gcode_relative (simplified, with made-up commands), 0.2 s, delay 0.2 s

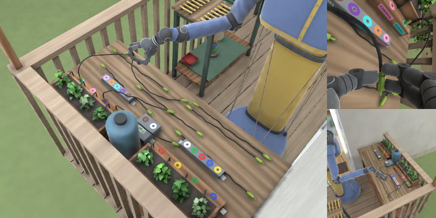R 618 -670 956, 54 -51 -68, 21 -69 69, 5, tips 0 -16 158, 15 9 160, -15 15 160. Base. Camera 1377 341 2195, -41 -41 -81, -70 71 0

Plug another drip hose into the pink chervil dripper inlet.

G91 G1 X26.6 Y-0.3 Z2.1 A4.0 B-11.0 C-4.6 S0.0
